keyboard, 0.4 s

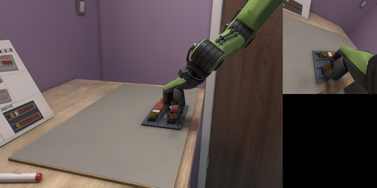R 101 276 692, -1 100 -1, -55 0 84, 10, tips 14 29 124, 16 64 125, 6 45 63, -10 42 56. Base. Camera 320, 0 29 96, 100 0 0

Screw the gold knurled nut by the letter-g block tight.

> q5 x10 thumb -3 -8 1 index -1 8 2
